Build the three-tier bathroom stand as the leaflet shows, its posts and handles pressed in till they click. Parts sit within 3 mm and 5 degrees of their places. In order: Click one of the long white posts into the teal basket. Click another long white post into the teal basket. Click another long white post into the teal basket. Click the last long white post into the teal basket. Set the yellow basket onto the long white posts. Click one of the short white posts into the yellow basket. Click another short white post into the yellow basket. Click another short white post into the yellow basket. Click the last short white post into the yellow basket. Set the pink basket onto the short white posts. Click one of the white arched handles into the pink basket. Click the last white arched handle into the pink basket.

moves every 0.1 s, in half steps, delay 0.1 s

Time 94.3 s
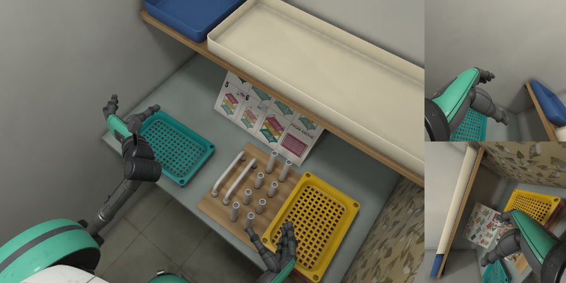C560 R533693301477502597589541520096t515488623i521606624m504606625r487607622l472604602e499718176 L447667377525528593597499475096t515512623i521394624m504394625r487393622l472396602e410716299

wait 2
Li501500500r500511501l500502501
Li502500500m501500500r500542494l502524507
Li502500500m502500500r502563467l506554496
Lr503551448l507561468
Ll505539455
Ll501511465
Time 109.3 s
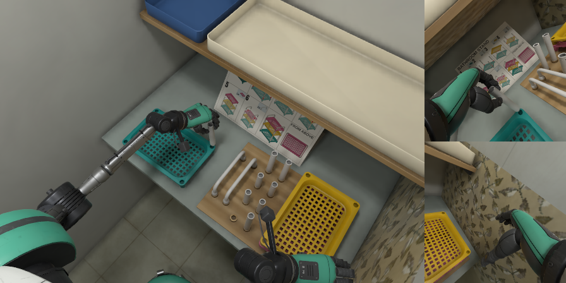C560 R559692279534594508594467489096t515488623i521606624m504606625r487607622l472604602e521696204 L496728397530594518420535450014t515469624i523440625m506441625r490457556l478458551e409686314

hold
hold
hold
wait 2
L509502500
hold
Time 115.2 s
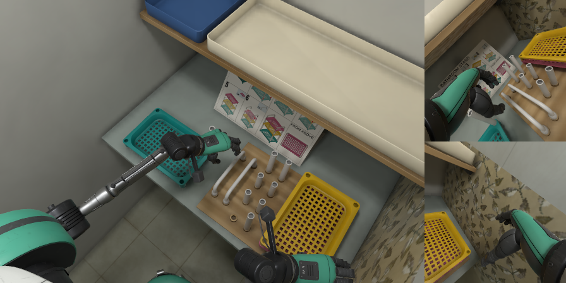C560 R559692279534594508594467489096t515488623i521606624m504606625r487607622l472604602e521696204 L510724365525596512413528460048t515485624i524422626m506422625r490459566l478461559e408692304

L546508401501514497500
L544506402501516497500
L544508400500518496500
L543508403500518496500
L540514411500518496500
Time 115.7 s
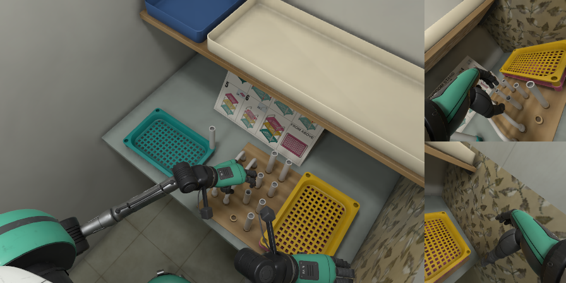C560 R559692279534594508594467489096t515488623i521606624m504606625r487607622l472604602e521696204 L519724342529595510409531471048t515485624i524422626m506422625r490460566l479461559e409696295

L536520423500516496500
L525530452500510496500
L514534481
L507524497
L507510501
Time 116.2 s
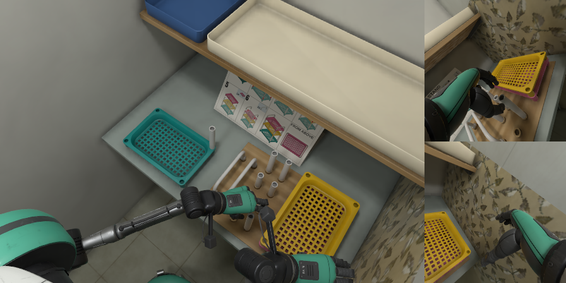C560 R559692279534594508594467489096t515488623i521606624m504606625r487607622l472604602e521696204 L526730323534594507408535482048t515485624i524422626m506422625r490460566l479461559e409697289

hold
hold
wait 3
L503514503t500495500i500506500m500505500
L503524503e500500496
L503532503i500506500m500505500e500500496
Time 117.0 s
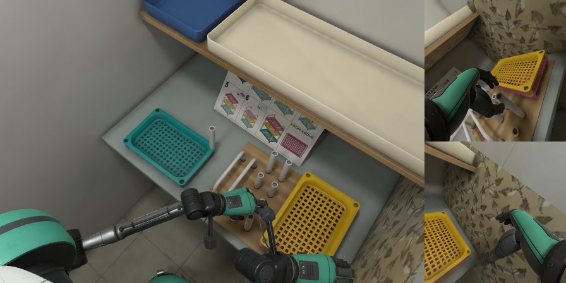C560 R559692279534594508594467489096t515488623i521606624m504606625r487607622l472604602e521696204 L526732323534594507408535482043t516482624i524425626m506424625r490460566l479461559e409697289

L506532504t499496500i500506500m500505500e501500497
L505532502i500506500m500505500
L505526502t500497500i500506500m500505500
Lt500496500i500506500m500505500
Lt500496500i500506500m500505500
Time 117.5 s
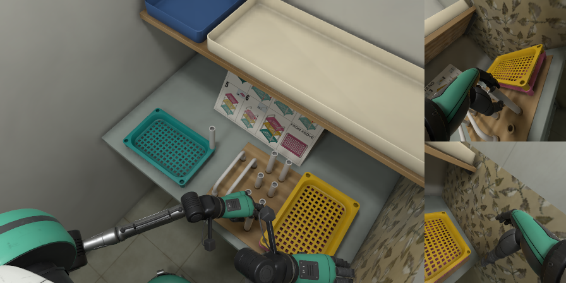C560 R559692279534594508594467489096t515488623i521606624m504606625r487607622l472604602e521696204 L526739323534594507408535482029t515477624i524434626m506432625r490460566l479461559e409698289

Lt500496500i500506500m500505500
L506504499t500496500i500507500m500505500
Lt500496500i500507500m500505500
Lt500501500i500502499m500506500
Lt500501500m500506500
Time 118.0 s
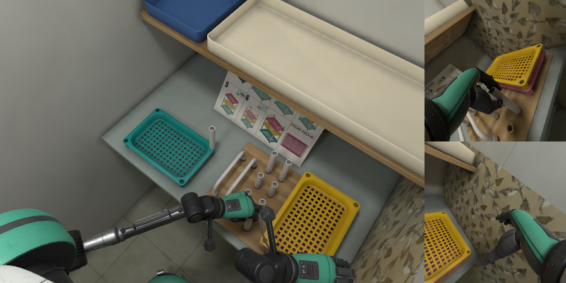C560 R559692279534594508594467489096t515488623i521606624m504606625r487607622l472604602e521696203 L526739323534594507408535482018t515473624i524441627m506439626r490460566l479461559e409698289

Lm500506500
Lt500498500i499501500m500501500
L505502502t501491498i499504499m500502498r500500499
L505496502t501486497i499506498m500504497r500500497l500500497
L507490501i499507498m500506497
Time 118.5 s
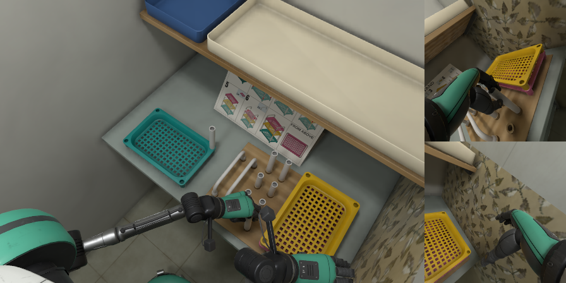C560 R559692279534594508594467489096t515488623i521606624m504606625r487607622l472604602e521696203 L526739323534594507408535482016t515474624i524442626m506443626r490460566l479461559e409698289

L507492501t501487497i499507498m499507497r500500497
L507496501t501487497r500500497l501499498
Li498507498l501499498
Lt501486496r500500497l500499498
Li498508497r500500497l500500498
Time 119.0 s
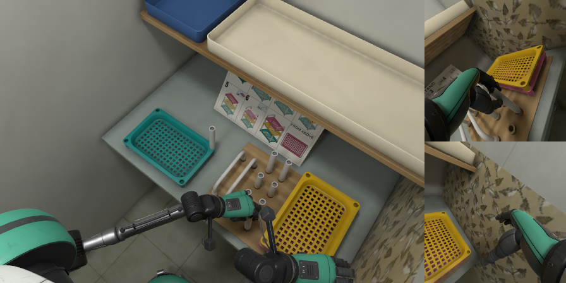C560 R559692279534594508594467489096t515488623i521606624m504606625r487607622l472604602e521696203 L526738323534594507408535482014t515472624i524443626m506444625r490460561l479460555e409698289

Lt501485496l500500498
Lm500507497r500499497l500499498
Ll500499498
Lt502485496
Lt502484496i499509497r499499499
hold
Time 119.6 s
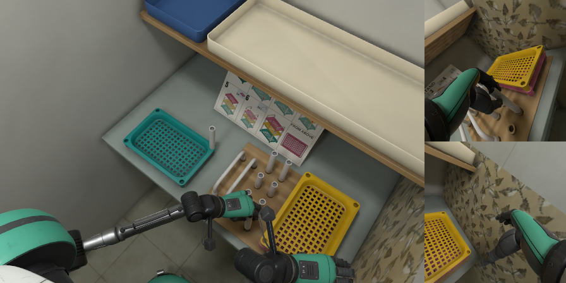C560 R559692279534594508594467489096t515488623i521606624m504606625r487607622l472604602e521696203 L526738323534594507408535482014t514472624i524443626m506444626r490459557l478459552e409698289

L504502500m500508496r499498499
Lt502483495
hold
Li497509496
hold
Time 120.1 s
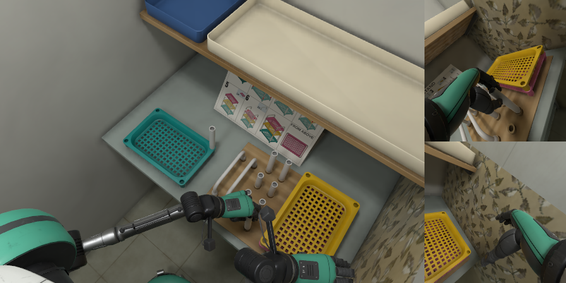C560 R559692279534594508594467489096t515488623i521606624m504606625r487607622l472604602e521696203 L526738323534594507408535482013t514472624i525443626m506444626r490457556l478458551e409698289

L505492502
L502478504
L483470512499496503500
L451474523497488503500
L426482537497480503500
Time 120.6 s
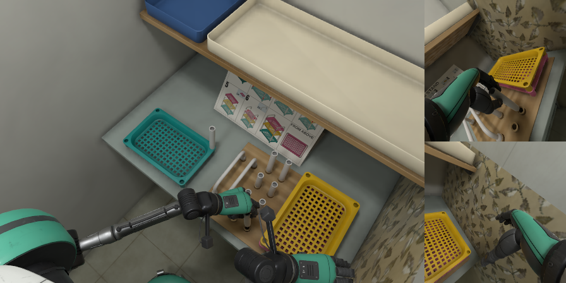C560 R559692279534594508594467489096t515488623i521606624m504606625r487607622l472604602e521696203 L523733325533594507408534480013t514472624i524443625m506444625r490457556l478458551e407697289

L414488548498478505500e437490475
L411490556498476505500
L412488563500476504500
L413486566499478503500
L416484572499478503500
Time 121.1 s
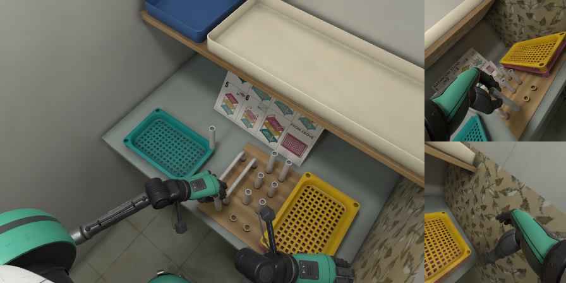C560 R559692279534594508594467489096t515488623i521606624m504606625r487607622l472604602e521696203 L501729336530595512413532463013t514472624i524443625m506444625r490457556l478458551e392694284

L419484575501476502500
L424482575501476502500
L428486575501478502500
L432492573501478502500e480490500
L449506557501482502500e489496496
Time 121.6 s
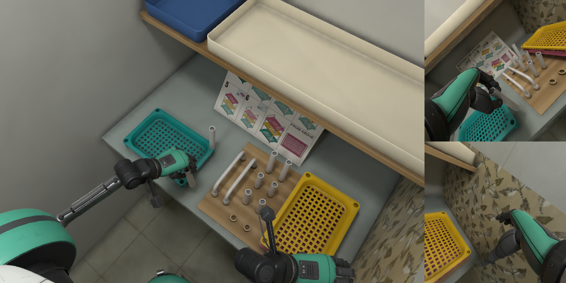C560 R559692279534594508594467489096t515488623i521606624m504606625r487607622l472604602e521696203 L477724357526595518422532445013t514472624i524443625m506444625r490457556l478458551e380689284

L476522530e499500494
L497526512e503502497
Le503502497
L507506501
hold
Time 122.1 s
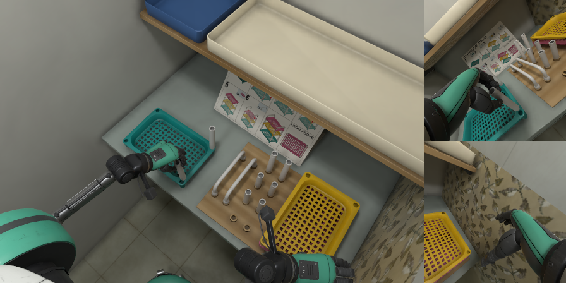C560 R559692279534594508594467489096t515488623i521606624m504606625r487607622l472604602e521696203 L471728363525595520426532441013t514472624i524443625m506444625r490457556l478458551e379688283

L507500501501498502500
hold
hold
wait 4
L509500500
hold
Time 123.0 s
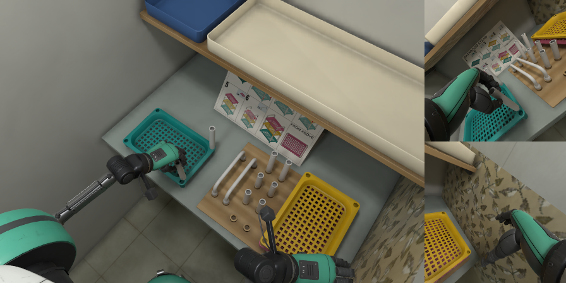C560 R559692279534594508594467489096t515488623i521606624m504606625r487607622l472604602e521696204 L471728363524595520426532440013t514472624i524443625m506444625r490457556l478458551e380689283

hold
hold
L506500499499502503500
L506500499498502505500
L506502499494500507500
L506502499494500507500
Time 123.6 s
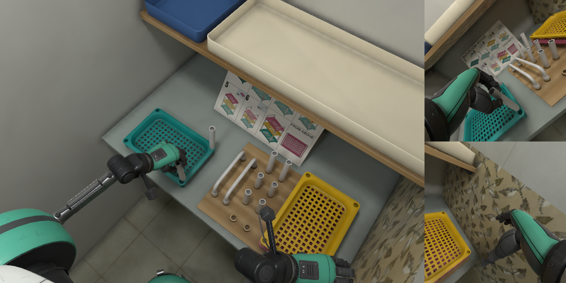C560 R559692279534594508594467489096t515488623i521606624m504606625r487607622l472604602e521696204 L471728362523595519425530441013t514472624i524443625m506444625r490457556l478458551e380688283

L506502499494500507500
L508502499496500506500
L508504499t501482495m500507497
L507506501
L505512502
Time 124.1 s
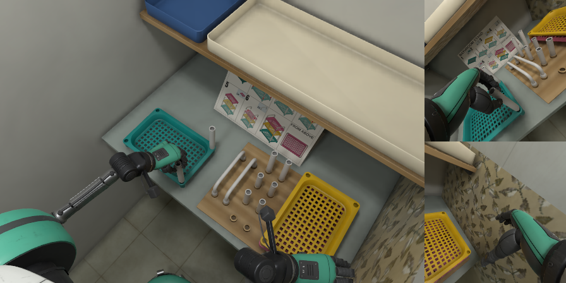C560 R559692279534594508594467489096t515488623i521606624m504606625r487607622l472604602e521696204 L471729362519597516424525440013t514472624i524443625m506444625r490457556l478458551e381689285

L507516501
L506520499
L507518501
L507512501
hold
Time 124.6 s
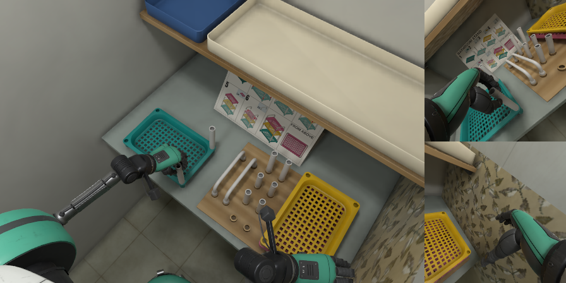C560 R559692279534594508594467489096t515488623i521606624m504606625r487607622l472604602e521696204 L471733362519597516424524440013t514472624i524443625m507444625r490457556l478458551e381689284

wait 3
L506508499t503477492i498511496m499509496
L506516499t503475492i498512496m499510496
L506522499m499510495
L504526500i497513495
L504526498
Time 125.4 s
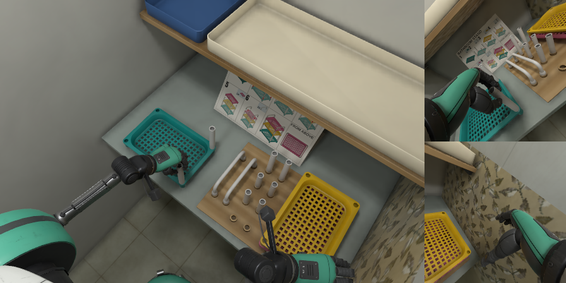C560 R559692279534594508594467489096t515488623i521606624m504606625r487607622l472604602e521696204 L471733362519597516424526440012t514470624i525443626m506444626r490457556l478458551e382689284

Lt503477492i497512495m499512494
L504514498
L504506500
L506496499
L506490499
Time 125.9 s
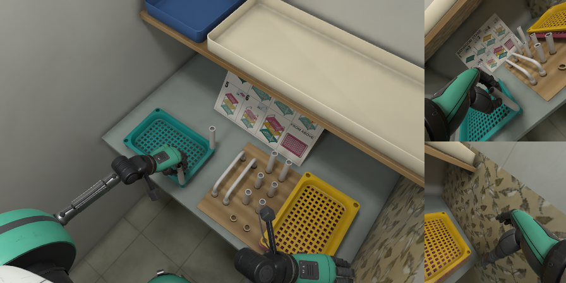C560 R559692279534594508594467489096t515488623i521606624m504606625r487607622l472604602e521696204 L471733362519597516424525440012t514470624i525443625m506444625r490457556l478458551e381689284

L507490501
hold
hold
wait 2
L507504501t501488497i498506498m500506498
L507508501t499500500i500501500m500501500
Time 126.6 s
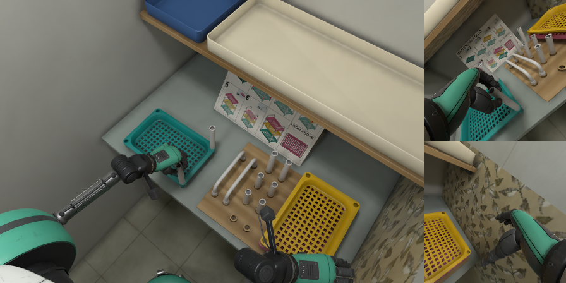C560 R559692279534594508594467489096t515488623i521606624m504606625r487607622l472604602e521696203 L471732362519597516424524440012t514471624i525443625m506444625r490457556l478458551e381689285

Lt500501500i500499500m500499500
Lt500501500i500498500m500499500
Lt500501499m500498499
L506498499t500502499i500497499m500497499
L506482499t500507499i500489499m500487499r500501504l500501502
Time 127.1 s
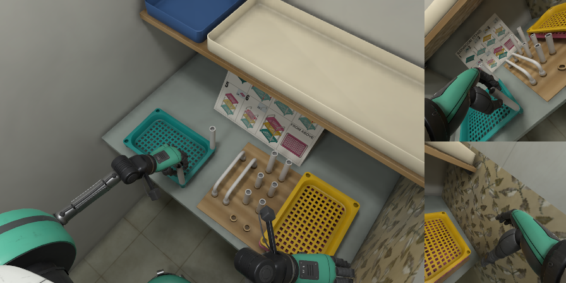C560 R559692279534594508594467489096t515488623i521606624m504606625r487607622l472604602e521696204 L471733362519597516424524440017t514473624i525441626m506442626r490457556l478458551e381689285

L507462501t501511500i500485500m500484500l500502505
L512446501t501512501i499484501m500484501r500502507l500501504
L522440501t501506501
L555448502500502500500r500499503l501500502
L591466504500504500500t500499500r500500502
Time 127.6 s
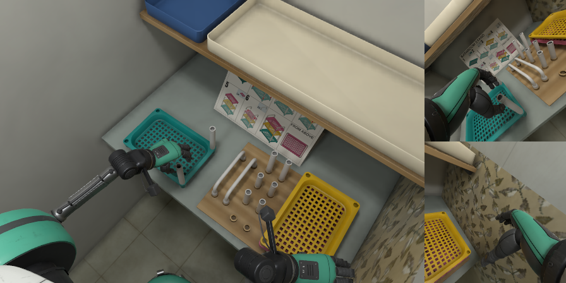C560 R559692279534594508594467489096t515488623i521606624m504606625r487607622l472604602e521696204 L472725362519597516424525440046t515485624i524424626m507424625r490459562l478460556e381689286

L612486508500506500500r500500502
L617502512502506499500l500500502
L616510517503506497500
L615516519505508496500r500501501
L616518521505508496500
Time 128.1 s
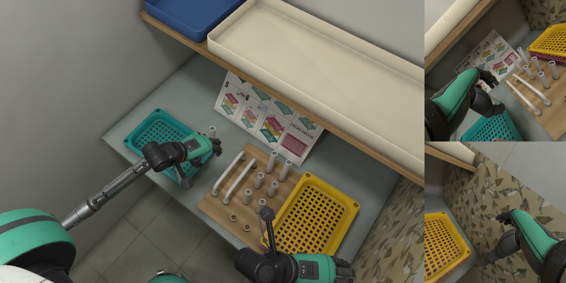C560 R559692279534594508594467489096t515488623i521606624m504606625r487607622l472604602e521696204 L497719364521597516422526443048t515485624i524422626m507422626r490459565l478460558e401694297

L614518522504508494500l501501501
L614516522504510494500
L615516524504510494500
L616514526505510496500
L615514524502510495500
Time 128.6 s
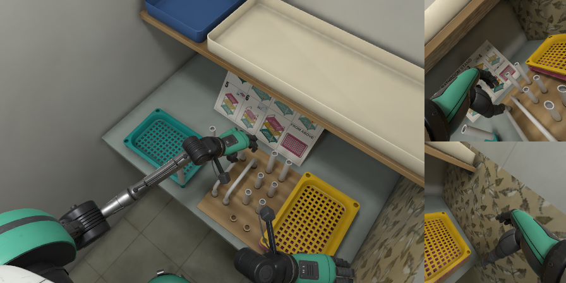C560 R559692279534594508594467489096t515488623i521606624m504606625r487607622l472604602e521696204 L522723369526595517419531450048t515485624i524422626m507422626r490460566l479461560e423692305

L607518521502512495500e581452545
L596524519501510497500e568442551
L560530517502506499500e548456534
L528534510e526480510
L510528502
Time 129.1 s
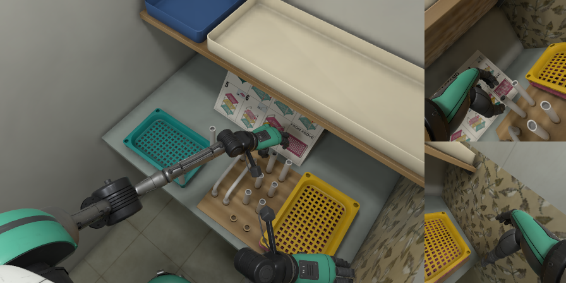C560 R559692279534594508594467489096t515488623i521606624m504606625r487607622l472604602e521696203 L549727375530594515416534458048t515485624i524422626m507422626r490460566l479461560e443680316

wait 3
L507504501
hold
L507504501500500500500
hold
hold
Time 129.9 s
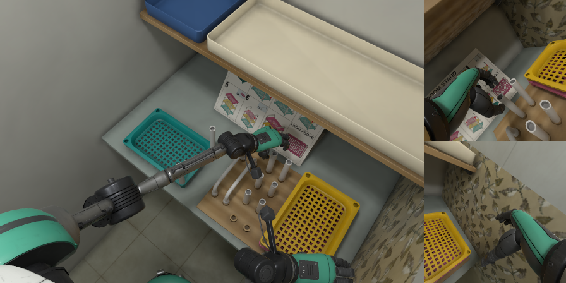C560 R559692279534594508594467489096t515488623i521606624m504606625r487607622l472604602e521696204 L549730376531594516416535458048t515485624i524422626m507422626r490460566l479461560e444679316

hold
hold
hold
L506506499
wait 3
L507514501t500495500i500506499m500506499
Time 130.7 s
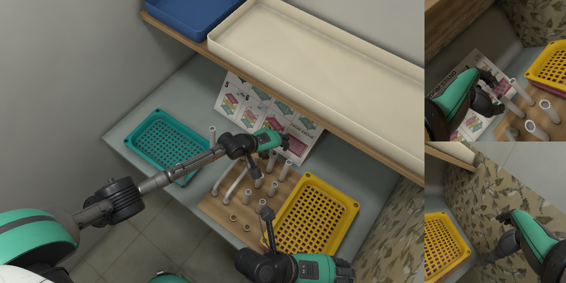C560 R559692279534594508594467489096t515488623i521606624m504606625r487607622l472604602e521696204 L549731376531594516416535459048t515485624i524422626m507422626r490460566l479461560e444680316

L505526502
L505534502t500495500i500506500m500506500
L505534502t500496500i500504500m500505500
L507532501t500496500i500504500m500505500
L507528501t500496500i500505500m500505500
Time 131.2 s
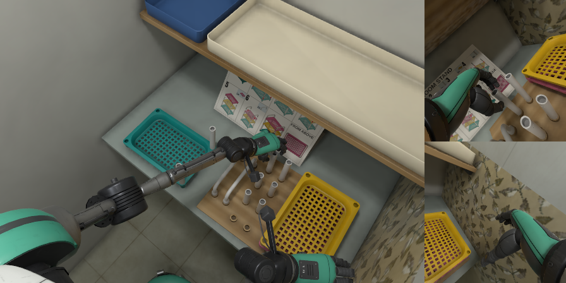C560 R559692279534594508594467489096t515488623i521606624m504606625r487607622l472604602e521696204 L549737376531594516416535459034t515479624i524429625m506430625r490460566l479461560e446679315

L506520499t500496500i500505500m500505500
Lt500496500i500505500m500505500
Lt500495500i500505500m500505500
L507502501t500495500i500505500m500505500
Lt500495500i500505500m500505500
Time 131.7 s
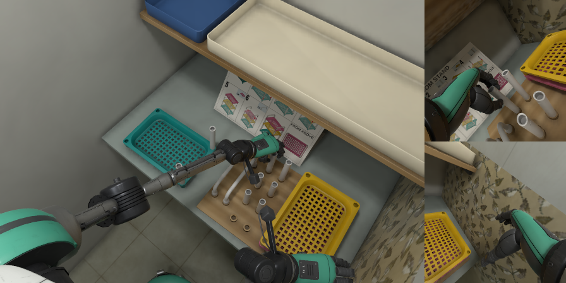C560 R559692279534594508594467489096t515488623i521606624m504606625r487607622l472604602e521696204 L549740376531594516416535459021t515473624i524437625m506438625r490460566l479461560e448678315

Lt499500500i500505500m500505500
Lt500498499i500501499m500501499
Lt500491498i499503499m500503498r500499499l500500499
Lt501483495i499504498m499505497r500500497l500500497
L507502501t502481495i499507498m499508497l501500497
